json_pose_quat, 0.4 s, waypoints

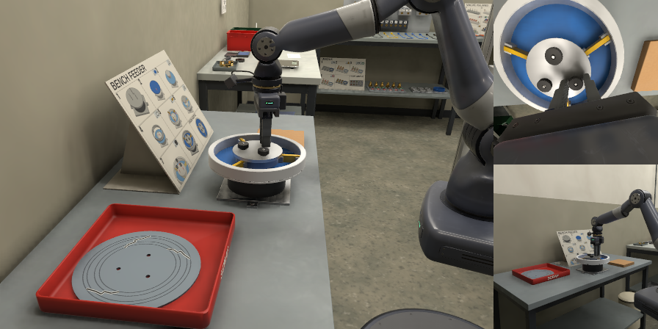R 557 142 117, 0 0 -100, 49 -87 0, 31. Camera 216 1001 479, 37 -83 -42, -91 -42 1
{"arm": {"position": [0.557, 0.142, 0.117], "rotation": [0.001, -0.967, -0.254, 0.002], "gripper": 0.031}}

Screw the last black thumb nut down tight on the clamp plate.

{"arm": {"position": [0.558, 0.142, 0.117], "rotation": [0.003, -0.736, -0.677, 0.000]}}
